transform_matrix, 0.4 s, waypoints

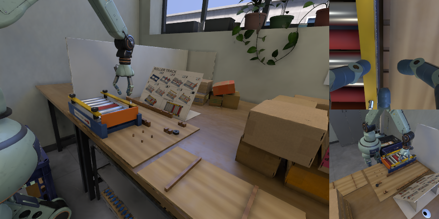R 485 122 897, -1 0 -100, 86 -51 -1, 40, tips 0 -28 147, 24 14 146, -24 14 147. Base. Camera 15 -581 1108, 71 62 -34, 67 -74 6
matrix: 0.507 0.862 -0.007 0.485 0.862 -0.507 0.005 0.122 0.000 -0.009 -1.000 0.897; gripper: 0.040; thumb: 0.000 -0.028 0.147; index: 0.024 0.014 0.146; middle: -0.024 0.014 0.147
base: 0.000 0.000 0.000

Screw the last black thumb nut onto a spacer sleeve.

matrix: -0.041 0.999 -0.008 0.497 0.999 0.041 -0.004 0.026 -0.003 -0.008 -1.000 0.898; gripper: 0.041; middle: -0.025 0.014 0.147
